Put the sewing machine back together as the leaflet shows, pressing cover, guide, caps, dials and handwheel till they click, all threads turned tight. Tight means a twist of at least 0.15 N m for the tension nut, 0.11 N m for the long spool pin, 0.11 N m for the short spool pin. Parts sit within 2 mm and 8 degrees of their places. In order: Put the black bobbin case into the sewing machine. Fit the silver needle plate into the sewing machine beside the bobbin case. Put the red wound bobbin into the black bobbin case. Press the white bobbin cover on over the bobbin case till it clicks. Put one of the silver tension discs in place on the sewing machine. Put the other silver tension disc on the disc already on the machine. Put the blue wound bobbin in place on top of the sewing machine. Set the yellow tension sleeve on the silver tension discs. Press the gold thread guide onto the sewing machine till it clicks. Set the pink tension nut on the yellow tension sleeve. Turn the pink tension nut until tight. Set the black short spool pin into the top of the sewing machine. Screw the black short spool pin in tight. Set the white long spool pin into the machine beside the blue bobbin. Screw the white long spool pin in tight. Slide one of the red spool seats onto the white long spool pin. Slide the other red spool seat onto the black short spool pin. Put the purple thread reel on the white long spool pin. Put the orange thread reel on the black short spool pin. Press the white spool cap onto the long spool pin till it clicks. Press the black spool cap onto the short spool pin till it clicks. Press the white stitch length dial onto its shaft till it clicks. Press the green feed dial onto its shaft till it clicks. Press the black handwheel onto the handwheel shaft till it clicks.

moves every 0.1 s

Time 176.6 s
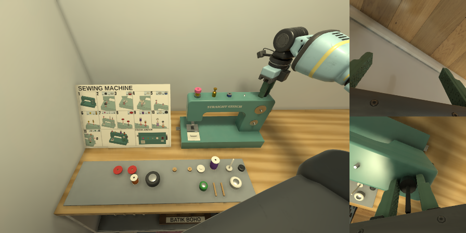C543 R593596383500600500581500558035e615548309 L423759188489599498539503408110e441629179 E478543

hold
hold
R501501500500496500500
R501501500500477500500
R501500500500457500500
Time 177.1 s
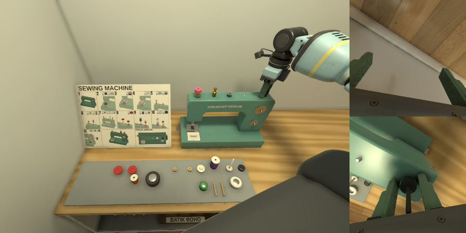C543 R593596383500600500566500575035e615548310 L423759188489599498539503408110e441629179 E478543

R500500500500447500500
R500500500500444500500e501497499
R500500500500444500500
R500499500500444500500
R500500500500444500500
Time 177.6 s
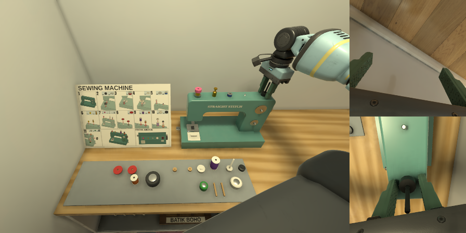C543 R594595383500600500470500595035e615548309 L423759188489599498539503408110e442629178 E478543

R500501500500444500500
R500500500500445500500e500498500
R500500500500445500500
R500500500501444500500
R500501500500444500500
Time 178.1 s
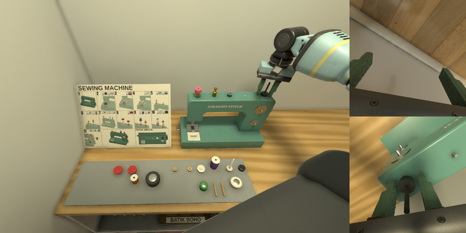C543 R594596383500600500403500524035e616548309 L423759188489599498539503408110e442629178 E478543

R500500500500444500500e500498500
R500500500500444500500
R500499500501445500500
R500499500501445500500
R500500500500444499500
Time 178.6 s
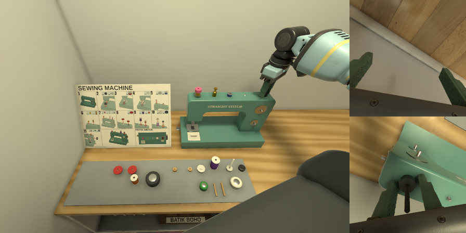C543 R594595383500600500429500430035e616548309 L423759188489599498539503408110e442629178 E478543

R500501500500444499500e499497501
R500500500500444500500
R500499500500444500500
R500501500500444500500
R500500500501445500500
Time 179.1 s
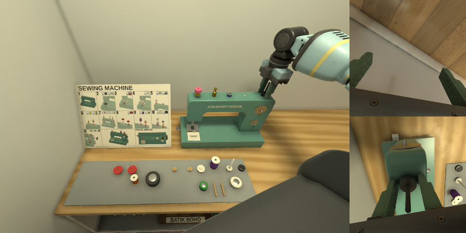C543 R593596383500600500524500403035e615548309 L423759188489599498539503408110e441629179 E478543

R500500500501445500500e501498500
R500500500500444499500
R500500500500444499500
R500500500500444500500
R500500500500444500500
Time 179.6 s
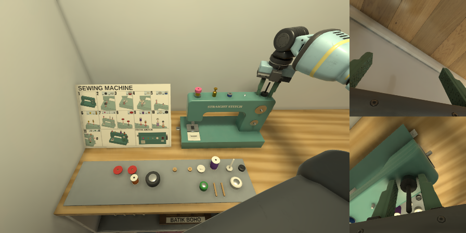C543 R594595383500600500596500470035e615548309 L423759188489599498539503408110e442629178 E478543

R500500500500448500500e500497500
R500500500500467500500
hold
hold
R500500500500500500482
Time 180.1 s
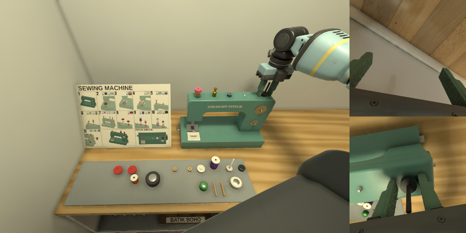C543 R594596383500600500600500510035e615547309 L423759188489599498539503408110e441629179 E478543

R500500500
hold
hold
R499500500500504500500
R499500500500523501500
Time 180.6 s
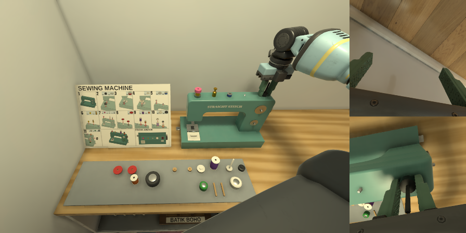C543 R594596383500600500600500504024e615547309 L423759188489599498539503408110e441629179 E478543

R499500500500543501490
R499500500500554500500
R499500500500556500500
R499500500500556501500e501498499
R499500500500556501500
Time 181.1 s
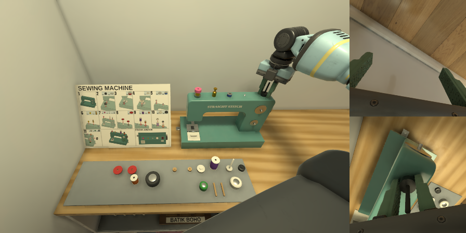C543 R594595383500600500558500419024e615547309 L423759188489599498539503408110e441629179 E478543

R499500500500556500500
R498500500500555500500
R498500500500556501500
R498500500500556501500e500498500
R499500501500555501500
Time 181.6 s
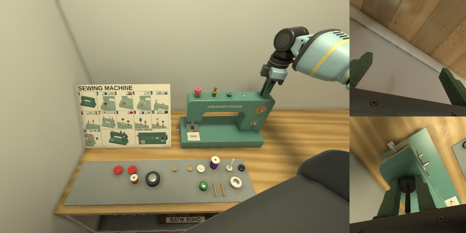C543 R594596383500600500461500408024e615548309 L422759188489599498539503408110e441629179 E478543

R498500501500556501500
R499500501500556500500
R499500501500556500500
R499500501500556501500e501498499
R499500501500556501500
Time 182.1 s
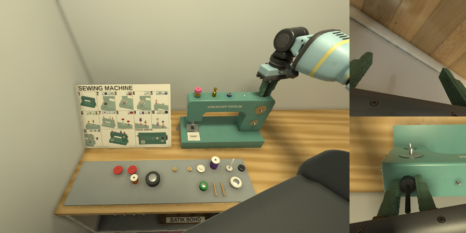C543 R594596383500600500401500486024e615548309 L423759188489599498539503408110e441629179 E478543

R499500501500555500500
R499500501500555500500
R499500501501556501500
R499500501500556501500
R499500501500556501500e500498500
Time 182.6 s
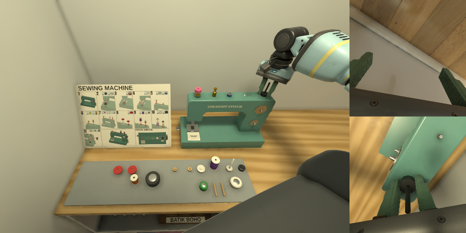C543 R594596383500600500437500577024e615548309 L423759188489599498539503408110e441629179 E478543

R499500501500556500500
R500500501500556500500
R500499501501556500500
R500499501500556500500
R500499500500556501500e501498499
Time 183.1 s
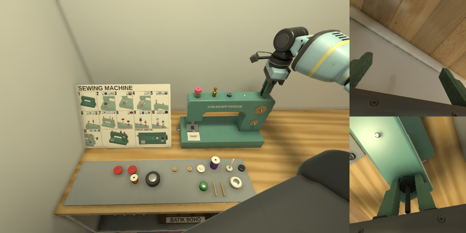C543 R594596383500600500534500594024e615549310 L423759188489599498539503408110e441629179 E478543

R499499500501556500500
R499499500500552500500
R499499500500533500500
hold
hold
